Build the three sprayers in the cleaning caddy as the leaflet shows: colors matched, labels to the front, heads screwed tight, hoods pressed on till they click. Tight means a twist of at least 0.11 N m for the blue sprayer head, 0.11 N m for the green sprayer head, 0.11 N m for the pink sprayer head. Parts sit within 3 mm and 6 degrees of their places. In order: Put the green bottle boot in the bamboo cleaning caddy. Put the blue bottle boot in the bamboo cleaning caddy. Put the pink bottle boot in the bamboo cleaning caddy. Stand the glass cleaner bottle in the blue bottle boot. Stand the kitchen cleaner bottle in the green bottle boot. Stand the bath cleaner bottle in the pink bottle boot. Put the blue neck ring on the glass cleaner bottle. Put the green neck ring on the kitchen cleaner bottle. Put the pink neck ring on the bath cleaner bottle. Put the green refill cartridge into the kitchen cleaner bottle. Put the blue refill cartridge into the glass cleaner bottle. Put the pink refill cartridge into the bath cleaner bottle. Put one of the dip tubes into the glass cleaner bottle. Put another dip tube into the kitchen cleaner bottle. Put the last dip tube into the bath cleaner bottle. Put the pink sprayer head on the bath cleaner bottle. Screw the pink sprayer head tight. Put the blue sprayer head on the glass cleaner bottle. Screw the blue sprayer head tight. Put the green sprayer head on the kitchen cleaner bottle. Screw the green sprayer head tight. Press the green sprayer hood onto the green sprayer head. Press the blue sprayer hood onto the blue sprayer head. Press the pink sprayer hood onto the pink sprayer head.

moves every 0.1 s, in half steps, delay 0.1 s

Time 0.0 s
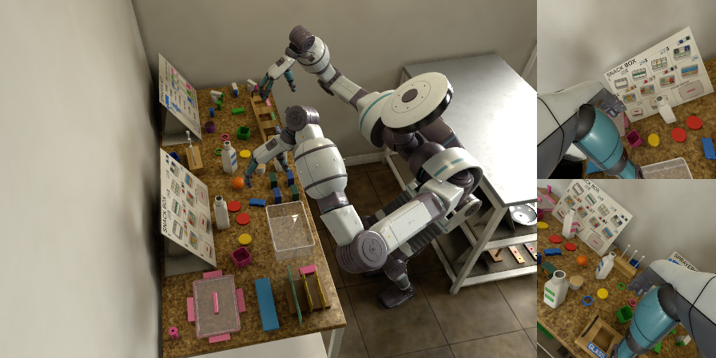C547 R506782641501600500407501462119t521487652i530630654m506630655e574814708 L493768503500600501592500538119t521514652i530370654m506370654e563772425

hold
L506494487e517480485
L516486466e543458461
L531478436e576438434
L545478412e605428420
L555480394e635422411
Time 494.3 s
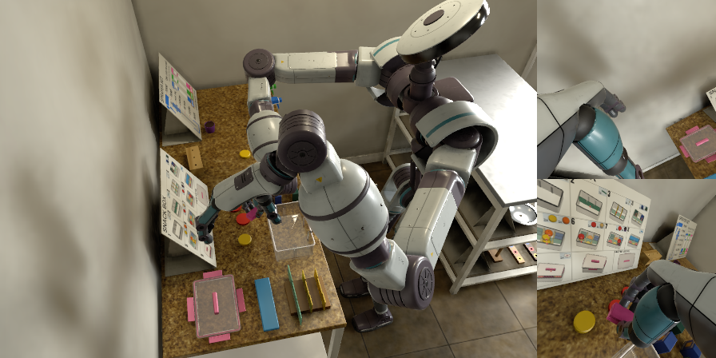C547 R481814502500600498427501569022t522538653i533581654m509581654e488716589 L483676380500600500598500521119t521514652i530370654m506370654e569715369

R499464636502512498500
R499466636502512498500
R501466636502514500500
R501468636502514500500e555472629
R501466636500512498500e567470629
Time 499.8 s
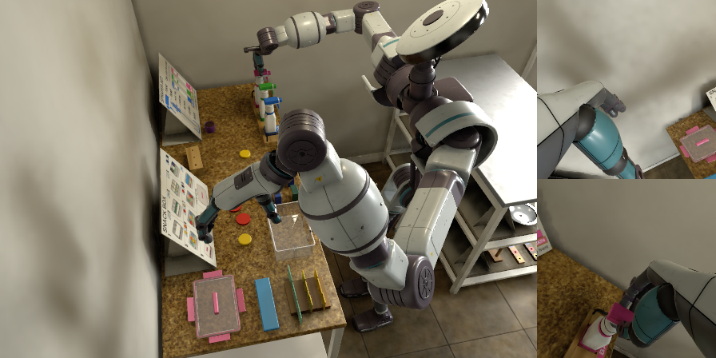C547 R483792703499600500480500598022t522538653i533581654m509581654e603725695 L483676380500600500598500521119t521514652i530370654m506370654e569715369

R502506500t503533488m499483493
R500506500
R500506500
R500506500
hold
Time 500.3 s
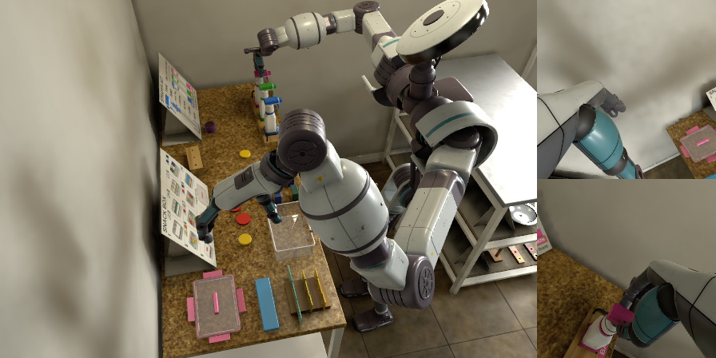C547 R483793703499600500480499598023t521538653i533581654m509581654e603725695 L483676380500600500598500521119t521514652i530370654m506370654e569715369

hold
R500500502
hold
R500502500
hold
R500500500
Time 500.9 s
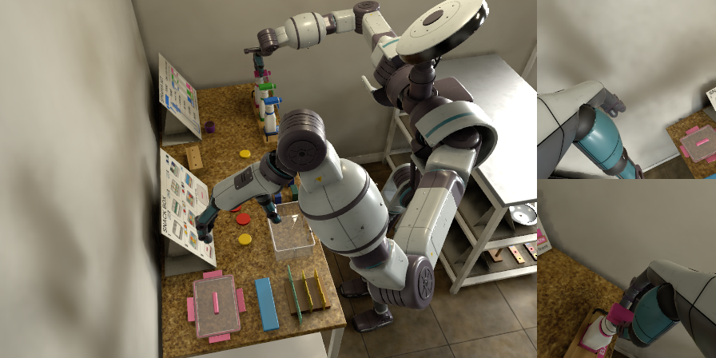C547 R483793703499600500480499598023t521537653i533580654m509581654e603725695 L483676380500600500598500521119t521514652i530370654m506370654e569715369

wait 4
Rt502518495i500491497m499492497
Rt501500500i500499500m500499500
Rt500499500i500501500m500501500
hold
Rt500500499i500501500m500501500
Ri500501500m500501500
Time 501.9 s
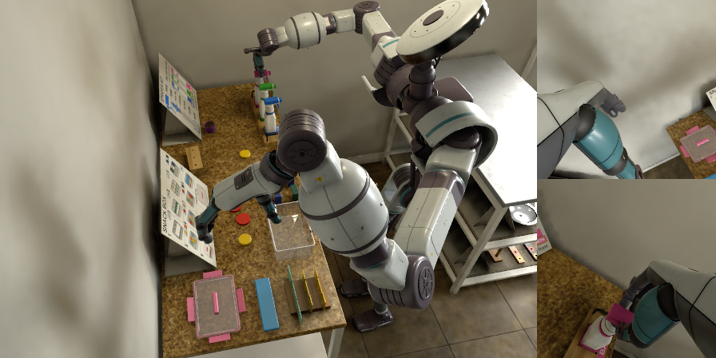C547 R483793703499600500480500598027t522534653i533582655m509582654e603725695 L483676380500600500598500521119t521514652i530370654m506370654e569715369

Rt500496500i499505500m500505500
Rt500491500i500509500m500509500
Ri500507500m500507500
Rt500496500i501502500m500503500
Rm500499500
hold
R500486500
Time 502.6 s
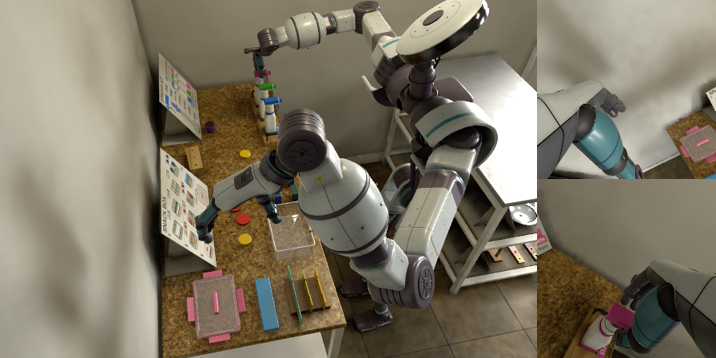C547 R483793703499600500480500598043t522527653i533589655m509590654e603725695 L483676380500600500598500521119t521514652i530370654m506370654e569715369

R500464500
R511436504
R535414510e539518498
R563412521e563528497 Le502500498
R590428530e584530494
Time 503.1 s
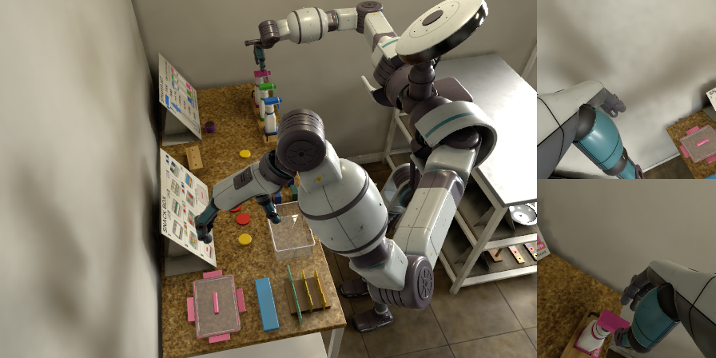C547 R486782704499600501480499598042t522527653i534589655m509589654e607726695 L483676380500600500598500521119t521514652i530370654m506370654e569715369

R598440535e595526492
R598458533e585524488
R580464528e571524486
R563470521e555516487
R540480515e538512490
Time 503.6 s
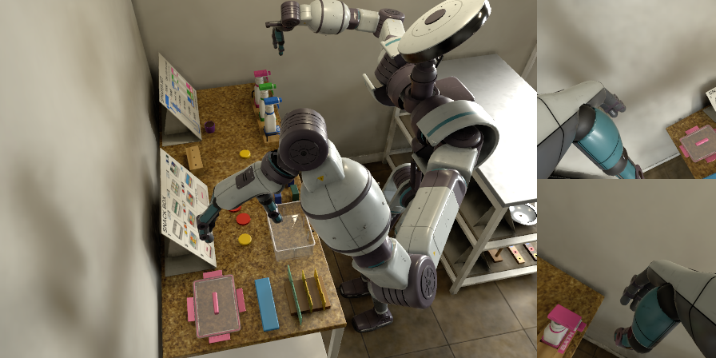C547 R509766711499600501480499598042t522527653i534589655m509589654e629733692 L484676380500600500598500521119t521514652i530370654m506370654e570715369

R519490507
hold
hold
hold
hold
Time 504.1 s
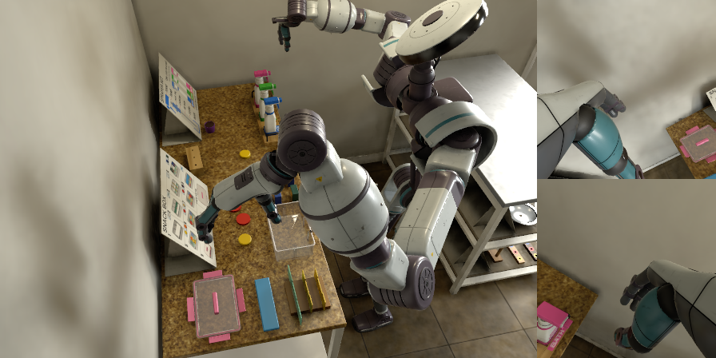C547 R514764713499600501480499598042t522527653i534589655m509589654e634735691 L483676380500600500598500521119t521514652i530370654m506370654e569715369

hold
hold
hold
R500500500
hold
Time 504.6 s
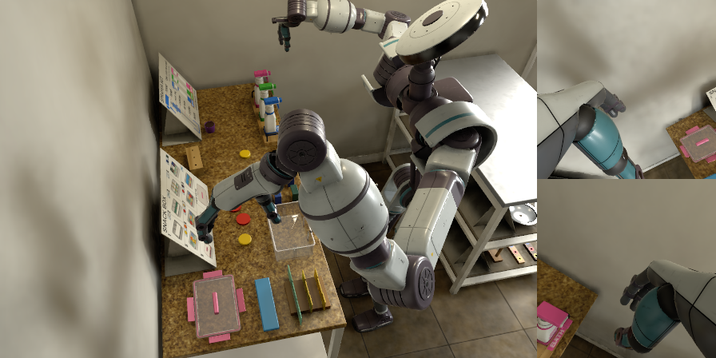C547 R514764713499600501480499598042t522527653i534589655m509589654e634735691 L483676380500600500598500521119t521514652i530370654m506370654e569715369

hold
hold
hold
hold
hold
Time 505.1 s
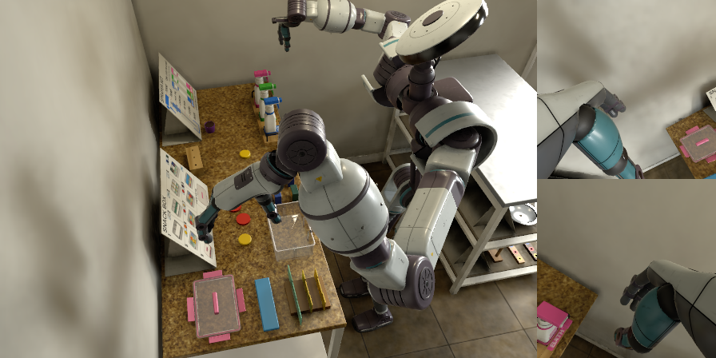C547 R514764713499600501480499598042t522527653i534589655m509589654e634735691 L483676380500600500598500521119t521514652i530370654m506370654e569715369

done
